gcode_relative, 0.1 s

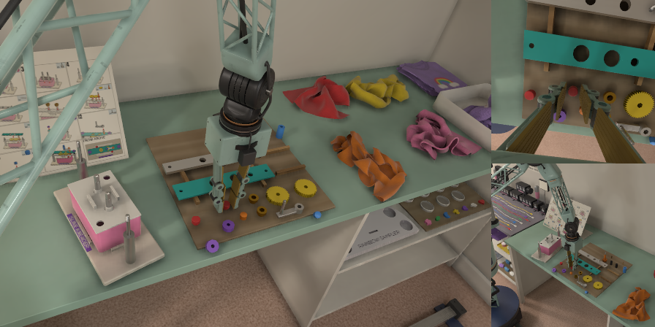R 602 404 39, -1 0 -100, 100 0 -1, 30. Base. Camera 234 -187 780, 42 62 -66, 88 -45 14

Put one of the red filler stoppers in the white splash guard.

G91 G1 X0.0 Y0.0 Z0.0 A0.0 B0.0 C0.0 S0.2
